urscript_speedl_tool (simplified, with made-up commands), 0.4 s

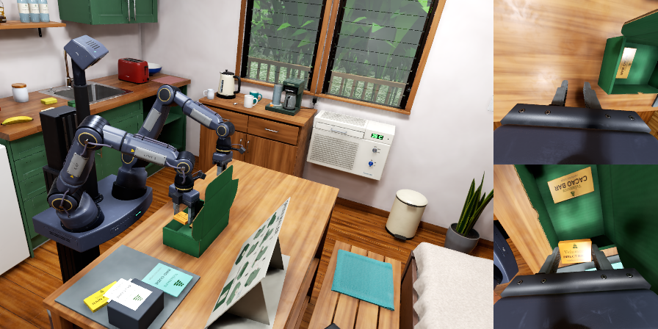R -161 766 1075, 0 100 0, 83 0 -56, 59. L -41 756 1381, 0 98 -19, -39 -17 -90, 30. Base. Camera 899, 4 44 90, 99 -10 0

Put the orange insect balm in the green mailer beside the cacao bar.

right: speedl(in_tool([0.107, 0.013, 0.082, -0.01, -0.01, -0.40]), a=5)
right: rq_move(141)
left: speedl(in_tool([0.000, -0.001, 0.000, 0.00, 0.00, 0.00]), a=5)
left: rq_move(185)
set_base([0.000, 0.000, 0.000])
